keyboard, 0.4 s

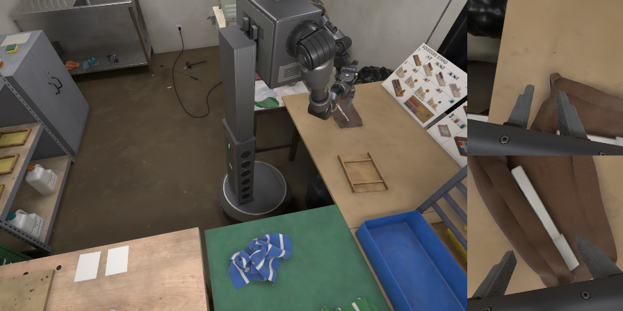R 587 969 1152, 9 100 -4, 98 -9 -15, 85. L 653 955 1309, 38 92 5, 12 0 -99, 32. Base. Camera 1864, -3 77 63, 100 4 0

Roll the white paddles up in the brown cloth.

R> a7 f2 w15 k3 q14 j1 z6
